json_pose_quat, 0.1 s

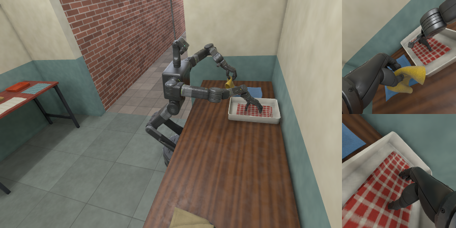R 641 0 20, 1 -5 -100, 100 1 1, 93, tips 16 -6 124, 21 102 125, 4 101 125, -12 102 121, -28 101 104. L 447 184 208, 9 -4 -100, -99 8 -9, 6, tips 16 -39 124, 21 -60 125, 4 -59 125, -12 -54 122, -27 -56 109. Base. Camera 502 -1388 986, -33 75 -58, 94 31 -13
{"right": {"position": [0.641, 0.000, 0.020], "rotation": [0.019, 0.703, 0.711, -0.015], "gripper": 0.093, "thumb": [0.016, -0.006, 0.124], "index": [0.021, 0.102, 0.125], "middle": [0.004, 0.101, 0.125], "ring": [-0.012, 0.102, 0.121], "little": [-0.028, 0.101, 0.104]}, "left": {"position": [0.447, 0.184, 0.208], "rotation": [0.017, -0.678, 0.733, -0.046], "gripper": 0.006, "thumb": [0.016, -0.039, 0.124], "index": [0.021, -0.060, 0.125], "middle": [0.004, -0.059, 0.125], "ring": [-0.012, -0.054, 0.122], "little": [-0.027, -0.056, 0.109]}, "base": [0.000, 0.000, 0.000]}

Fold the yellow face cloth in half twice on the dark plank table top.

{"right": {"position": [0.640, -0.007, 0.018], "rotation": [0.016, 0.694, 0.720, -0.019], "gripper": 0.089, "thumb": [0.014, -0.004, 0.125], "index": [0.021, 0.100, 0.125], "middle": [0.004, 0.101, 0.126], "ring": [-0.012, 0.101, 0.121]}, "left": {"rotation": [0.016, -0.679, 0.733, -0.045], "gripper": 0.000, "thumb": [0.017, -0.054, 0.118], "index": [0.021, -0.052, 0.122], "middle": [0.005, -0.054, 0.123], "ring": [-0.012, -0.054, 0.121]}}
